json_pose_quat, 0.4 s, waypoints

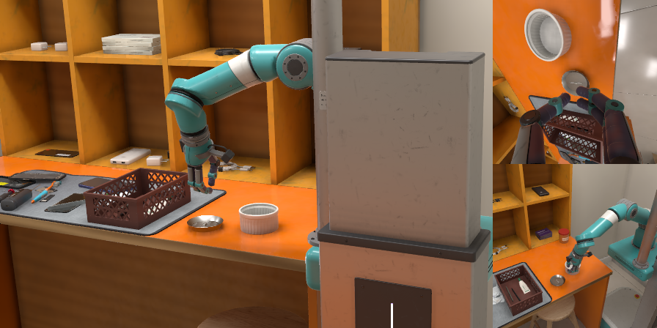R 101 526 119, 37 7 -93, -93 11 -36, 7, tips 0 -13 120, 10 8 121, -10 8 121. Camera -1358 -390 635, 84 47 -26, 48 -88 -5
{"arm": {"position": [0.101, 0.526, 0.119], "rotation": [0.164, -0.660, 0.726, -0.100], "gripper": 0.007, "thumb": [0.000, -0.013, 0.120], "index": [0.010, 0.008, 0.121], "middle": [-0.010, 0.008, 0.121]}}

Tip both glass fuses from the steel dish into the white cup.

{"arm": {"position": [0.098, 0.555, 0.050], "rotation": [0.181, -0.745, 0.626, -0.143], "gripper": 0.010, "thumb": [0.000, -0.014, 0.122], "index": [0.010, 0.013, 0.123], "middle": [-0.010, 0.013, 0.123]}}
